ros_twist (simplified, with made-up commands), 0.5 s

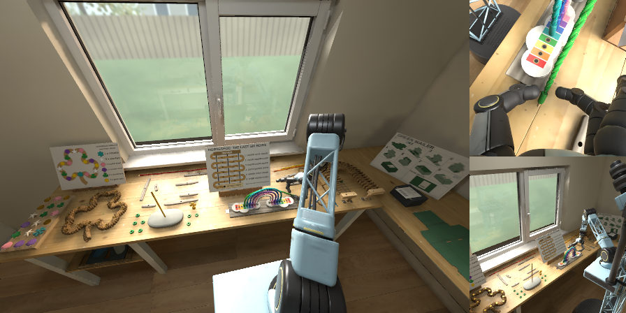R 580 -307 28, -16 54 -83, 93 37 6, 27, tips 0 -26 158, 30 125 157, 0 24 160, -30 125 157. Base. Camera 24 187 905, 75 -14 -65, -19 -98 0

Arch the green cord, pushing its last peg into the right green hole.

twist: {linear: {x: 0.000, y: 0.002, z: -0.003}, angular: {x: -0.04, y: 0.09, z: -0.14}}
gripper: {position: 0.023}
thumb: {thumb_x: 0.000, thumb_y: 0.006, thumb_z: 0.000}
index: {index_x: 0.000, index_y: 0.000, index_z: 0.000}
middle: {middle_x: 0.000, middle_y: -0.006, middle_z: 0.000}
ring: {ring_x: 0.000, ring_y: 0.000, ring_z: 0.000}
cmd_vel: {linear: {x: 0.000, y: 0.000}, angular: {z: 0.000}}
